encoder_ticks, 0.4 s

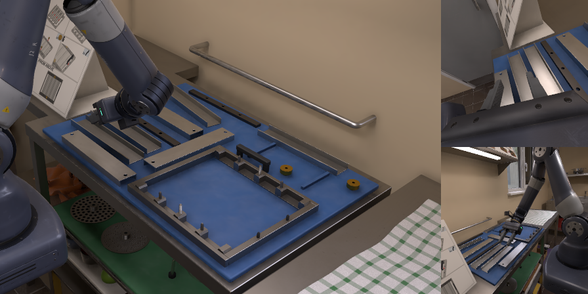R joints 11 33 116 64 64 37, 387 123 99, 5 82 -58, 100 -7 -2, 49. Torso joints 522. Base. Camera -200 -845 694, 60 61 -51, 73 -68 5
2168,2419,3365,2779,2778,2464,49,522,0,0,2048

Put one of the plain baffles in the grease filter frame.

2091,2488,3314,2791,2731,2442,49,522,0,0,2048
